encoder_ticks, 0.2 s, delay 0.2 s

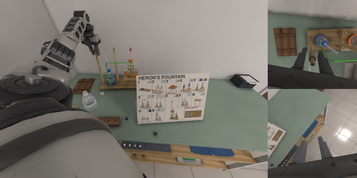R joints 70 77 -44 127 77 -90 45, 430 -320 381, 57 0 -82, 0 -100 0, 31. L joints 61 71 -21 43 53 -99 -8, 377 715 292, 15 10 -98, 53 -85 0, 31. Torso joints 472. Base. Head 45 43. Camera 98 58 570, 51 51 -69, 71 -71 0
2846,2928,1547,3491,2923,1029,2559,31,2746,2861,1806,2534,2654,920,1953,31,472,0,0,2048,2560,2542

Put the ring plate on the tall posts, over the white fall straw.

2845,2929,1547,3492,2923,1029,2559,32,2759,2863,1804,2536,2648,909,1952,31,472,0,0,2048,2558,2542
